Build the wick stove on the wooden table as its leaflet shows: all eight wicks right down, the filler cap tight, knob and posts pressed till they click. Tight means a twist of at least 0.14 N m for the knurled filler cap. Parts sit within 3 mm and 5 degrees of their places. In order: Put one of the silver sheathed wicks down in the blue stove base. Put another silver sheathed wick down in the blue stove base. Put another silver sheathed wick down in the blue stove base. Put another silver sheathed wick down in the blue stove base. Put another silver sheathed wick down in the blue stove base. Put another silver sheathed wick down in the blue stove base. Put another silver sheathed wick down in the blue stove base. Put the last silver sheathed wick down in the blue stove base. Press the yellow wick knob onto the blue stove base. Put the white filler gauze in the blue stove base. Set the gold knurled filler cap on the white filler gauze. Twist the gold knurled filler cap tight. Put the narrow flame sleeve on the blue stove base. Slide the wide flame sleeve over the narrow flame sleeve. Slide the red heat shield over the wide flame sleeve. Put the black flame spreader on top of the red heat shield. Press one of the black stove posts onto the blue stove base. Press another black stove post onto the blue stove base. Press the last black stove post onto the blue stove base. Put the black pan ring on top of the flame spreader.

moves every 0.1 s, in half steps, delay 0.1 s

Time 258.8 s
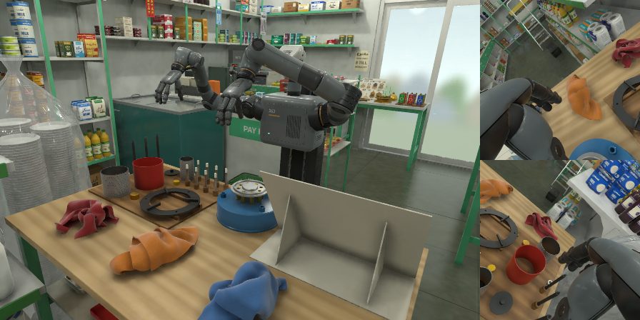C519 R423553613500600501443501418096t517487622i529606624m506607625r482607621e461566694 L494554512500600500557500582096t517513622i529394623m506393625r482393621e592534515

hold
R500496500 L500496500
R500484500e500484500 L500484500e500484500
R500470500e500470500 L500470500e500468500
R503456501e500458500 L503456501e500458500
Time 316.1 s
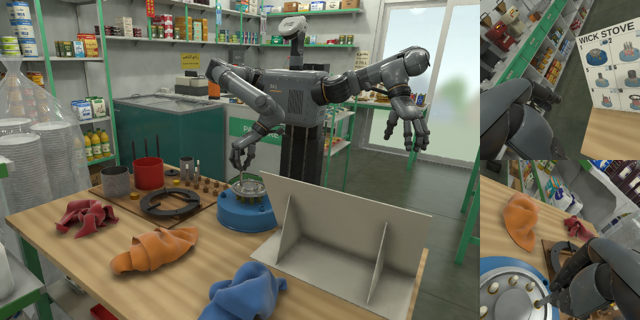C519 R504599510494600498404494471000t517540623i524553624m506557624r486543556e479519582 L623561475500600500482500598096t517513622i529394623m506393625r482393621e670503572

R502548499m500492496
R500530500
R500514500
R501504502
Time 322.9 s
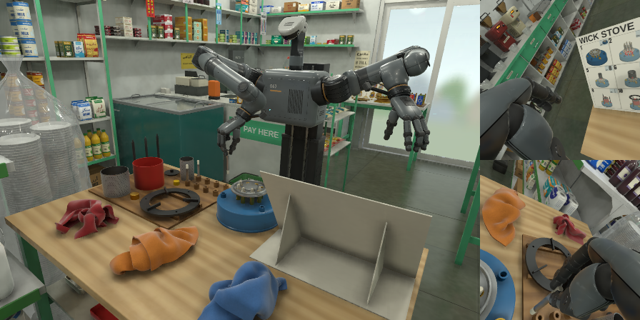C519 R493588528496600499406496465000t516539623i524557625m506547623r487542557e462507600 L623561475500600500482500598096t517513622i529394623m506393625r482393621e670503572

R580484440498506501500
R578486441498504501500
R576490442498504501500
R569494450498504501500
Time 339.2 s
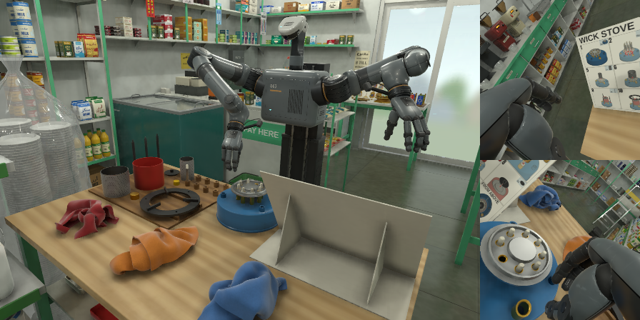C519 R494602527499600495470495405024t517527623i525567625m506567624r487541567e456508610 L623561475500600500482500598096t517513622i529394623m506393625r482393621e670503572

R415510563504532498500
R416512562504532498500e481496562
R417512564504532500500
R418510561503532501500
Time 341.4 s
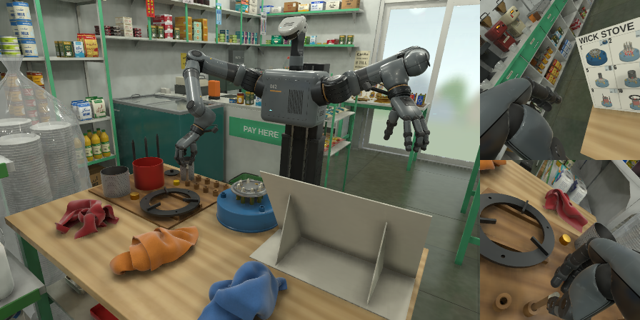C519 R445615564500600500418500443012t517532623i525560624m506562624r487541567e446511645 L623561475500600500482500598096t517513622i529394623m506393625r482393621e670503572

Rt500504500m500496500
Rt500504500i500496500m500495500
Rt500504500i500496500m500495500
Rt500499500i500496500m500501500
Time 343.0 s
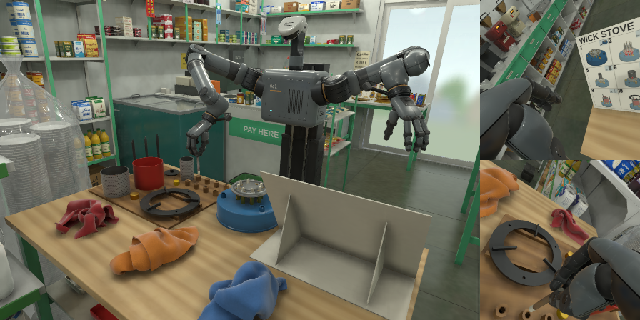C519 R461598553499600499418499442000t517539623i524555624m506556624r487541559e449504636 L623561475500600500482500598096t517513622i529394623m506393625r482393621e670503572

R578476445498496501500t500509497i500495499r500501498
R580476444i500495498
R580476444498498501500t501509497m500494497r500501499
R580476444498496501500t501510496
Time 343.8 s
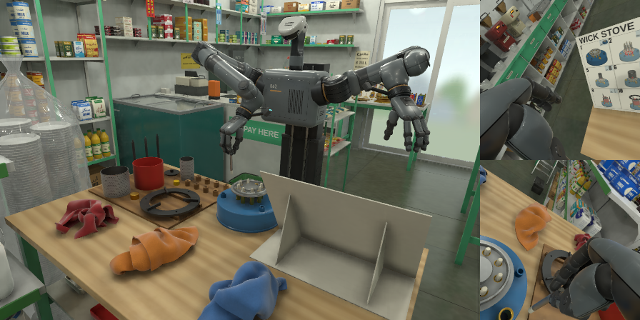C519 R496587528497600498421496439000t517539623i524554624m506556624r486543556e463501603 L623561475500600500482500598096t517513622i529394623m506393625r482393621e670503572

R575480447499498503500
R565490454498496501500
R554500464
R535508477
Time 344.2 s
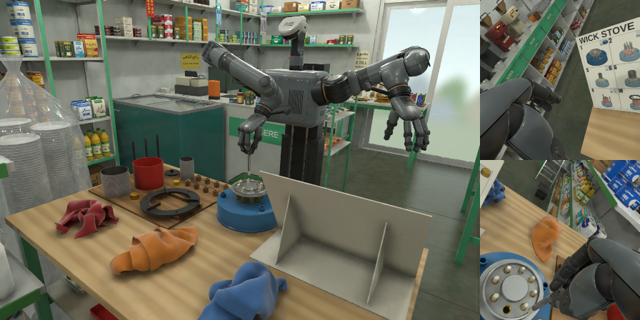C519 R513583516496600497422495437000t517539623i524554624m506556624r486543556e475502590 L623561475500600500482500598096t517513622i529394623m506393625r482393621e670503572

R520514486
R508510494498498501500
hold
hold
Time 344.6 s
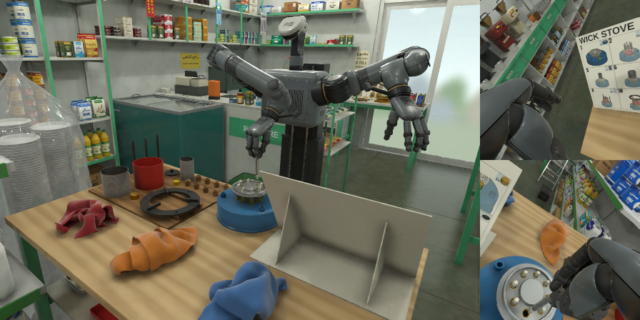C519 R518585512496600496423494437000t517539623i524554624m506556624r486543556e480504586 L623561475500600500482500598096t517513622i529394623m506393625r482393621e670503572

hold
hold
R500504500
R500508500
R500510500
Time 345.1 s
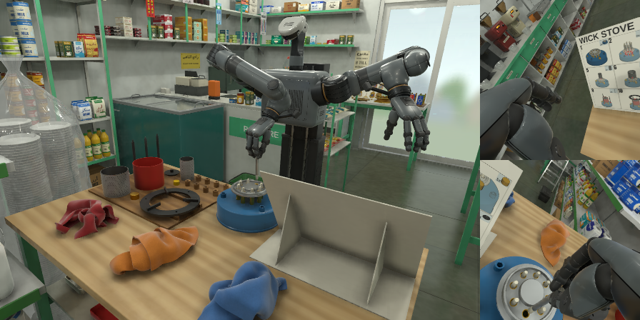C519 R518586512496600496423494436000t517539623i524554624m506556624r486543556e480504586 L623561475500600500482500598096t517513622i529394623m506393625r482393621e670503572

R500510500
R501512502
R501512502500502500500
R500510500
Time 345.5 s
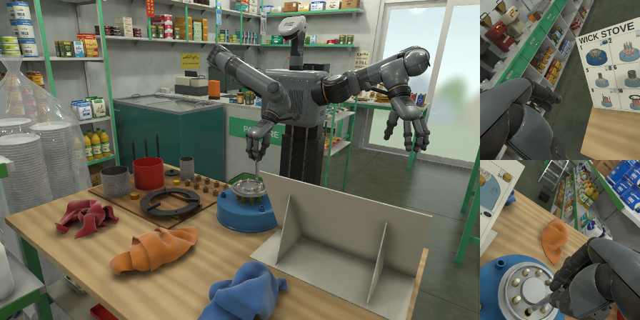C519 R518588512495600496423494436000t517539623i524554624m506556624r486543556e480505585 L623561475500600500482500598096t517513622i529394623m506393625r482393621e670503572

R496508500
R495508498
R494510501
R496510502
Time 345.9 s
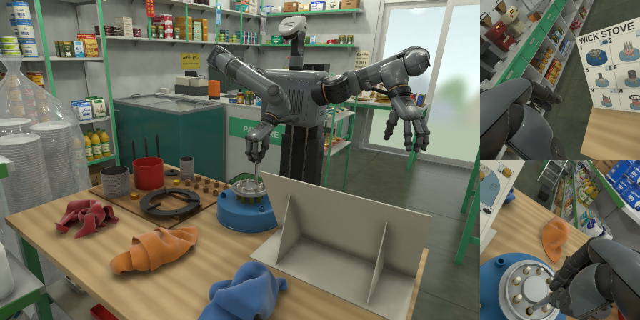C519 R518590512495600496422494437000t517539623i524554624m506556624r486543556e480506585 L623561475500600500482500598096t517513622i529394623m506393625r482393621e670503572

R500510500
R502510499
hold
hold
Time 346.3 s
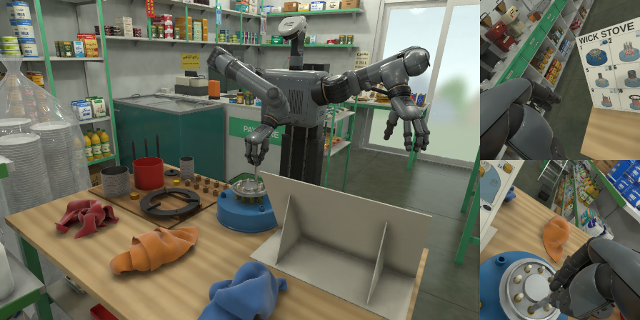C519 R517593512496600496422494437000t517540623i524554624m506556624r486543556e480508584 L623561475500600500482500598096t517513622i529394623m506393625r482393621e670503572

hold
R501520502
R504542503
R505556502
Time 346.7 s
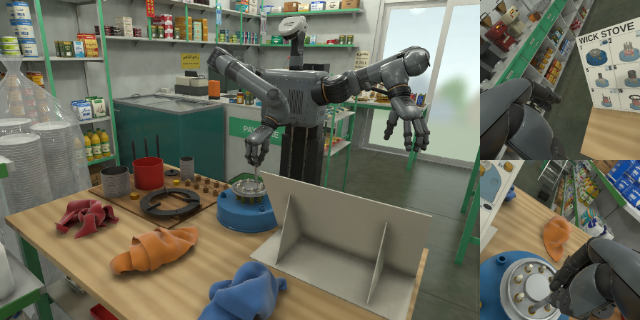C519 R517594512495600496423494437000t517540623i524554624m506556624r486543556e481509584 L623561475500600500482500598096t517513622i529394623m506393625r482393621e670503572

R505560502
R504548503
R501530502
R501514502
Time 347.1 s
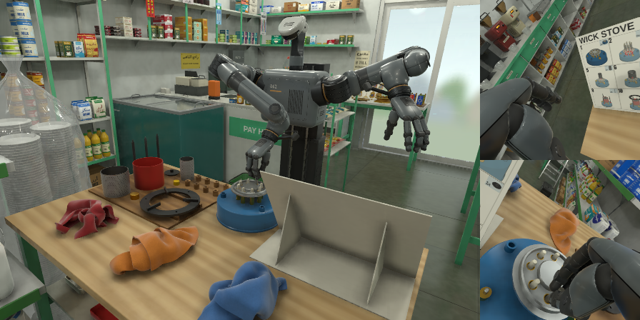C519 R518606513495600496423494437000t517539623i524554624m506555624r486543556e483515581 L623561475500600500482500598096t517513622i529394623m506393625r482393621e670503572

hold
hold
Rt501509497i500496499m500495498
Rt501502499i500502500m500501499r500499502
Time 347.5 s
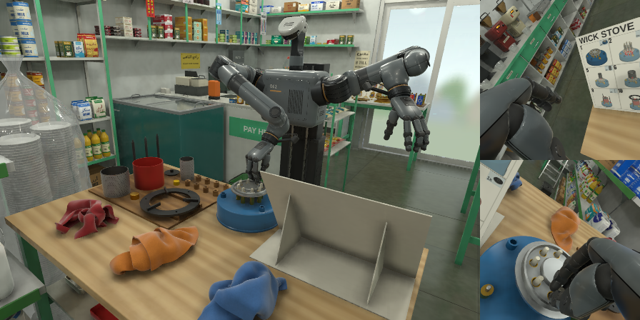C519 R518608513495600496422494437000t517540623i524554624m506555624r486543556e483516580 L623561475500600500482500598096t517513622i529394623m506393625r482393621e670503572

Rt500489501i501513501m500511500r500498506
Rt500480501i501515501m500518500r500499506
Rt499479500i502518500m500518500r500499506
Rt500487500i501511500m500510500r500499505
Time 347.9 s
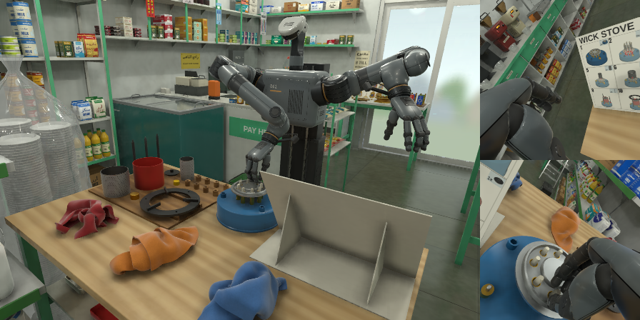C519 R519608513495600496423494437017t517531623i525564625m506565624r487541561e483516580 L623561475500600500482500598096t517513622i529394623m506393625r482393621e670503572

Rt500495500r500499504
hold
hold
hold
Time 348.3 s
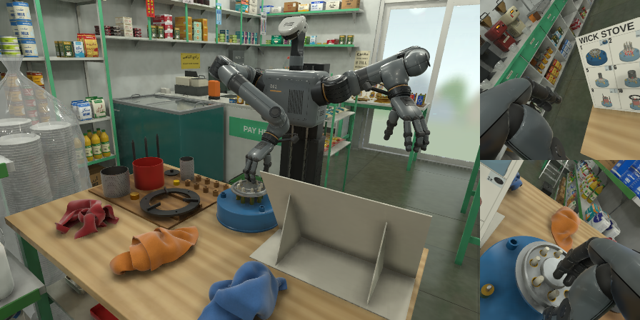C519 R518608513495600496423494437040t517518624i526575625m506575624r487540567e483516580 L623561475500600500482500598096t517513622i529394623m506393625r482393621e670503572

R500498500
R498484501
R496470502
R486474509
R471484518
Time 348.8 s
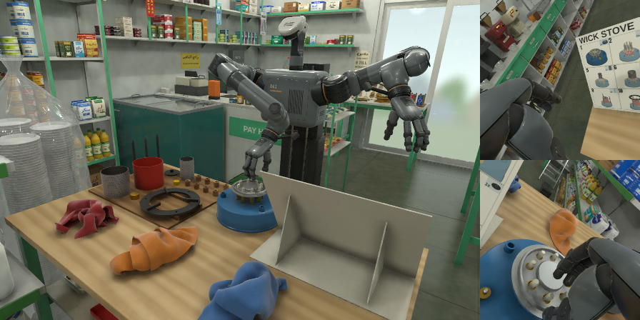C519 R518604513495600496423494437040t517518624i526575625m506575624r487540567e482514581 L623561475500600500482500598096t517513622i529394623m506393625r482393621e670503572

R454496529503500501500
R437506536504500500500
R424516545504500500500
R417520553505500502500
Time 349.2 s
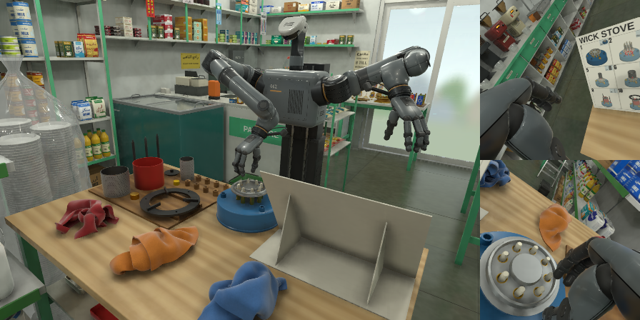C519 R507604520495600498423495437040t517518624i526575625m506575624r487540567e475511587 L623561475500600500482500598096t517513622i529394623m506393625r482393621e670503572

R415524554505500502500
R415526554505500502500
R414526552505500502500
R414526552505502502500
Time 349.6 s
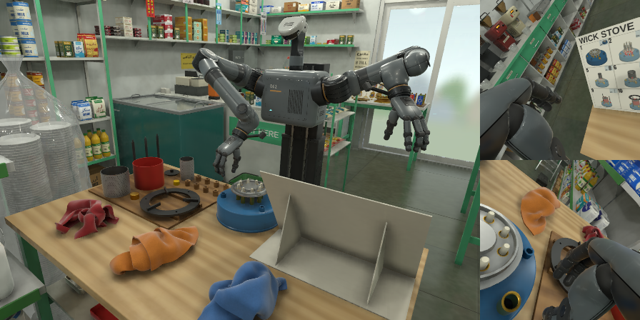C519 R488610532494600501423496437040t517518624i526575625m506575624r487540567e463509598 L623561475500600500482500598096t517513622i529394623m506393625r482393621e670503572

R415528554505502502500
R417528553505500502500
R416528551505500502500e473498550
R414528552505500502500
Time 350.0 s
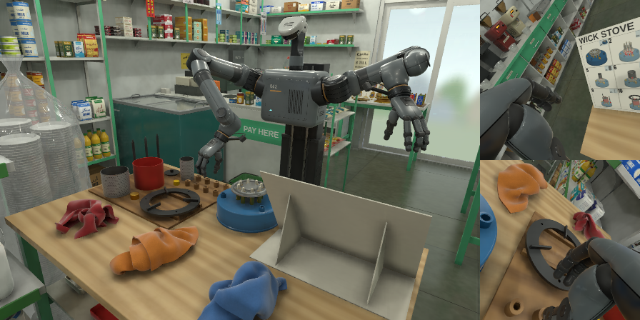C519 R469616544493600505423498437040t517518624i526575625m506575624r487540567e455510610 L623561475500600500482500598096t517513622i529394623m506393625r482393621e670503572

R416526551504500503500
R417528553504502503500
R414528552505502502500
R417526550505500502500
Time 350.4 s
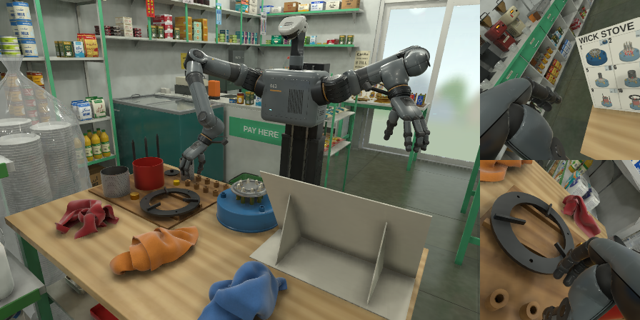C519 R450622556492599509422499437040t517518624i526575625m506575624r487540567e449510622 L623561475500600500482500598096t517513622i529394623m506393625r482393621e670503572

R430524544504500503500
R440520537e488518541
R457514527503500501500e490516536
R469508519
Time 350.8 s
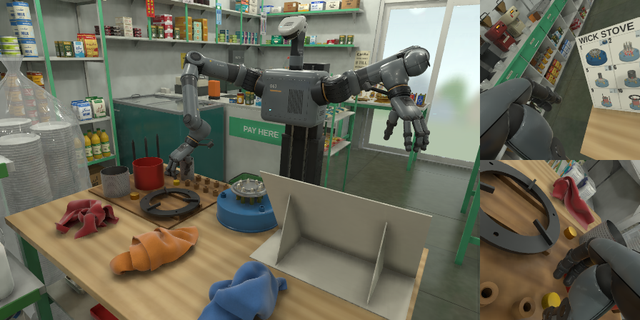C519 R435627565490599512422500437040t517518624i526575625m506575624r487540567e446513632 L623561475500600500482500598096t517513622i529394623m506393625r482393621e670503572

R484504508
hold
hold
hold
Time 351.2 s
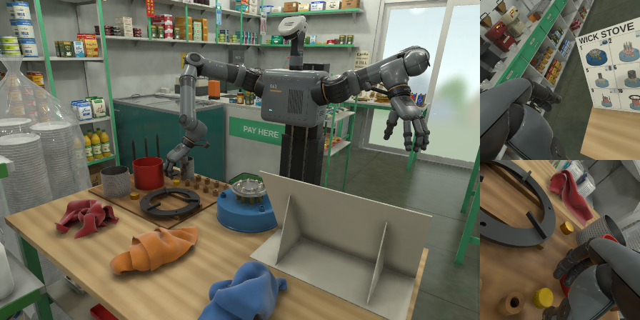C519 R432628567490599512422500437040t517518624i526575625m506575624r487540567e446514635 L623561475500600500482500598096t517513622i529394623m506393625r482393621e670503572

R500512500t500505500i500496500m500498501
R498526501t500507500i499494500m500496501
R497534499m500495500
R499534498t500505500i499494500m500494500
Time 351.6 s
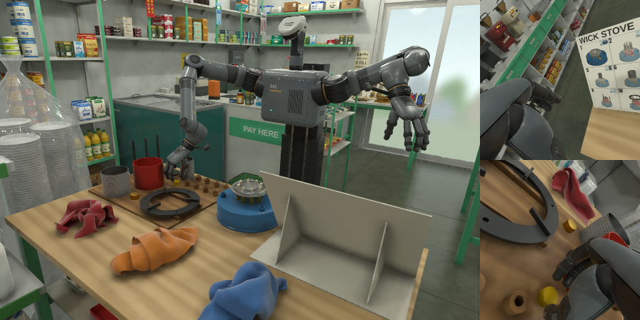C519 R432632567490599512422500437032t517523624i526571625m506572625r487540567e445516633 L623561475500600500482500598096t517513622i529394623m506393625r482393621e670503572

R500524500t500504500i499494500m500494500
R501512502t500504500i499494500m500495500
R501506502t500504500i499494500m500494500
Rt500502499i500497499m500498499
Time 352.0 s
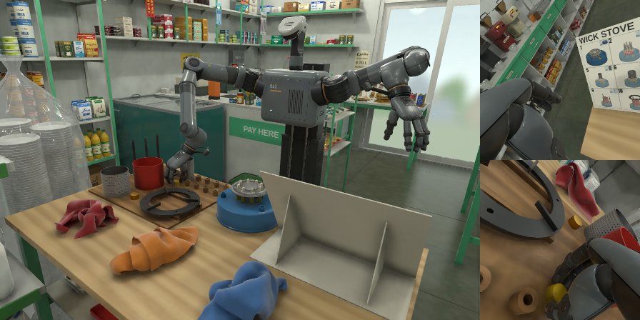C519 R432636567490599512422500437022t517527624i525565625m506567625r487540567e445519631 L623561475500600500482500598096t517513622i529394623m506393625r482393621e670503572

Rt501509498i500495498m500496498r500500498
Rt501515495i499493497m500493496r500500497
Rt501517495i499492497
Rm500492497r500500497
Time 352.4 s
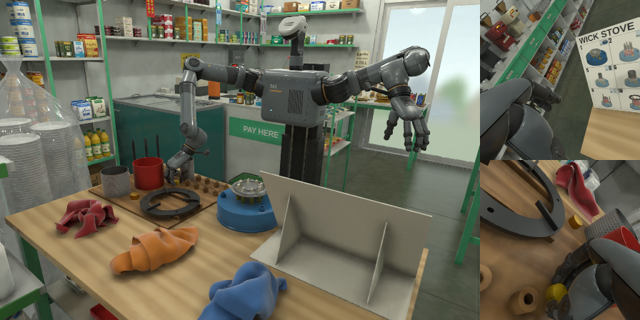C519 R432636567490599512422500437020t517528623i525564624m506565624r487540564e445519631 L623561475500600500482500598096t517513622i529394623m506393625r482393621e670503572

R500498500i499491498r500500497
R502484499t502516496
R504466498r500500497
R517454490500498500500
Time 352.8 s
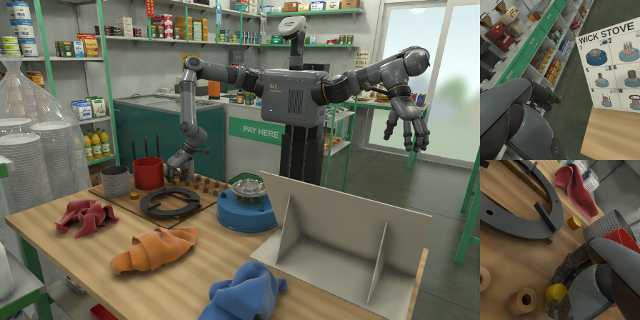C519 R432634567490599512422500437019t517528623i525563625m506565624r487540561e445519631 L623561475500600500482500598096t517513622i529394623m506393625r482393621e670503572

R534450477500496500500
R554452465500494500500r500501498
R570456456500492500500
R578460450502490499500e515476457
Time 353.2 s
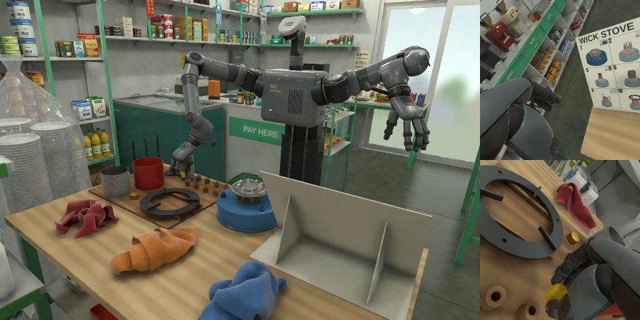C519 R441624561490599511425500434019t517528623i525563625m506565624r487541559e446513632 L623561475500600500482500598096t517513622i529394623m506393625r482393621e670503572

R580462449502490499500r500501498
R583468450500490500500
R584470449500490500500
R583472447500490500500
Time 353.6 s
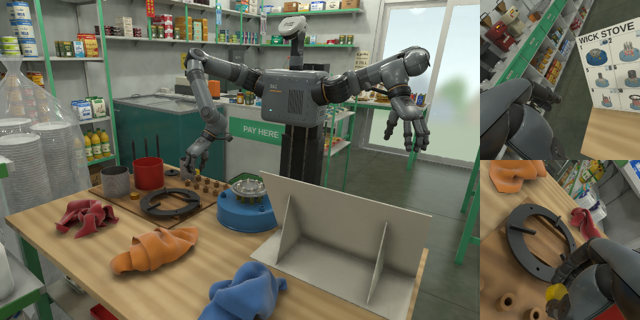C519 R459616549489599511430500429019t517528623i525563625m506565624r487542556e450509622 L623561475500600500482500598096t517513622i529394623m506393625r482393621e670503572

R583474447500490500500
R585474446500490500500
R583476447500490500500
R584478449499490498500
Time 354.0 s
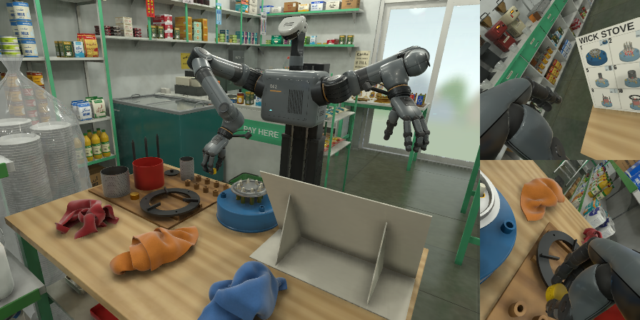C519 R478610537488599510436500424019t517528623i525563625m506565624r487542556e456508609 L623561475500600500482500598096t517513622i529394623m506393625r482393621e670503572

R586478448499490498500
R585478446500492500500
R585480446500492500500e552500442
R585480446500490500500
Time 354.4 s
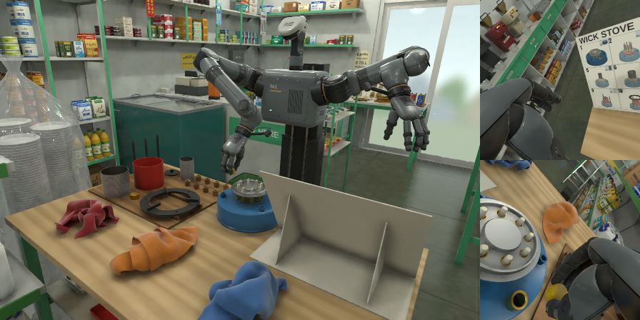C519 R496605526487599510441500420019t517528623i525563625m506565624r487542556e465509597 L623561475500600500482500598096t517513622i529394623m506393625r482393621e670503572

R586482448499488498500
R586486448499490498500
R583488447498492501500
R583492447498490501500
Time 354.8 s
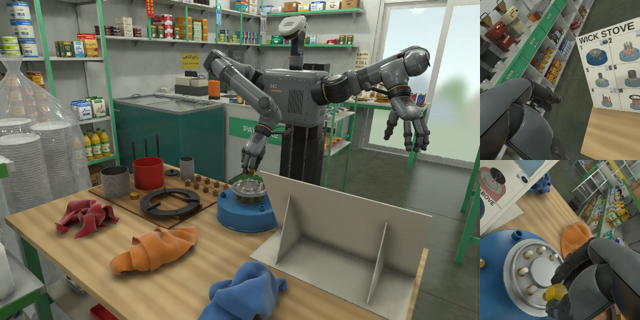C519 R516602514487599509447501415019t517528623i525563625m506565624r487542556e477510586 L623561475500600500482500598096t517513622i529394623m506393625r482393621e670503572

R583498450499490498500
R573506457499492498500
R554514465497494499500
R534522479497494499500
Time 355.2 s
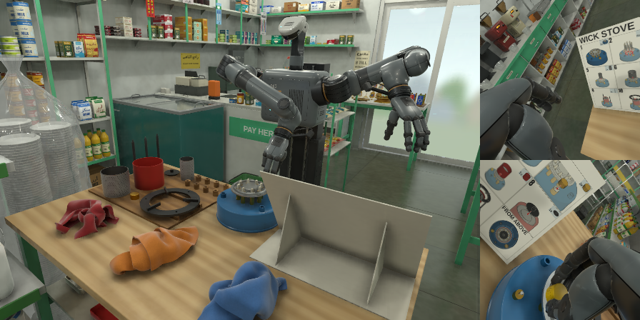C519 R533602503486599508453501412019t517528623i525563625m506565624r487542556e491515577 L623561475500600500482500598096t517513622i529394623m506393625r482393621e670503572

R517522490
R505514496
hold
hold
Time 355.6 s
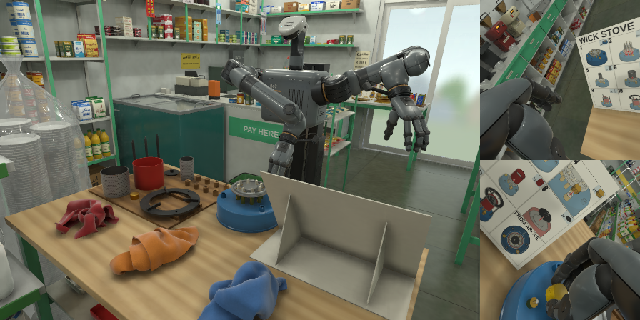C519 R536606501486599507454500411019t517528623i525563625m506565624r487542556e495519574 L623561475500600500482500598096t517513622i529394623m506393625r482393621e670503572

Rm500493498r500501500
R500504500
R500524500
R499544503
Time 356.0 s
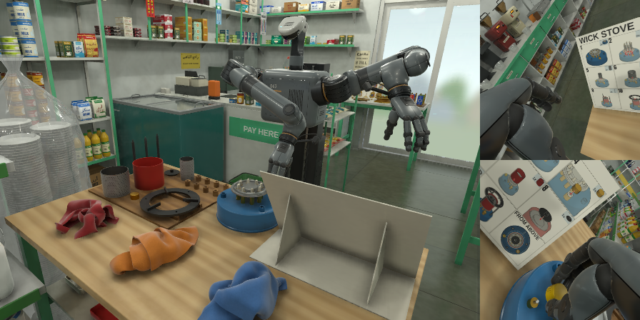C519 R536606501487599507454500411019t517528623i525563625m506566624r486543556e495519574 L623561475500600500482500598096t517513622i529394623m506393625r482393621e670503572

R499546503
R500534500
R500520500
R498510501
